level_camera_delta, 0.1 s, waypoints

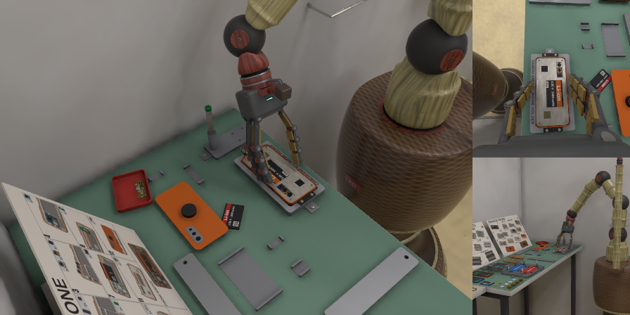R 68 673 619, 25 86 -44, -79 -8 -61, 82. Base. Camera 1567, -3 72 69, 100 4 0

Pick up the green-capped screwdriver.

R500495500499500500500 B500499500
